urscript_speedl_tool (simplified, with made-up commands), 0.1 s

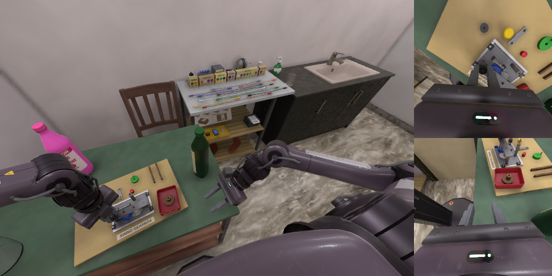R 14 572 216, -70 64 -30, -39 0 92, 40. L -334 590 178, 0 100 0, 44 0 90, 18. Base. Camera 664, 0 73 68, 100 0 0

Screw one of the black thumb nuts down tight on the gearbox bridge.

right: speedl(in_tool([0.000, 0.000, 0.000, 0.00, 0.00, 0.00]), a=5)
right: rq_move(162)
left: speedl(in_tool([0.000, 0.000, 0.000, 0.00, 0.00, 0.00]), a=5)
left: rq_move(179)
set_base([0.000, 0.000, 0.00])
